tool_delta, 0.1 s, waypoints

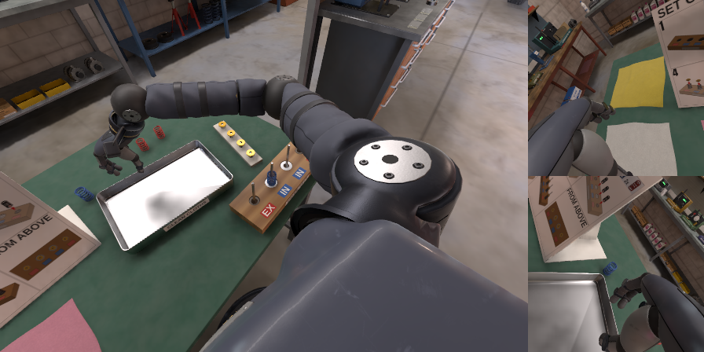R -367 462 347, 0 100 0, -100 0 -3, 46, tips 16 16 125, 24 77 125, 6 77 126, -10 40 66, -21 40 59. L -605 333 -295, 0 100 0, 100 0 -9, 96, tips 15 12 123, 21 -106 124, 4 -106 125, -13 -107 122, -28 -104 102. Base. Head -50 55. Camera 574, 0 82 57, 100 0 0

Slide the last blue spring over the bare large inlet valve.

R502519503499501500504t499498500i500502500m500502500r500500500l500500500 L500500500500499501500 B500500500
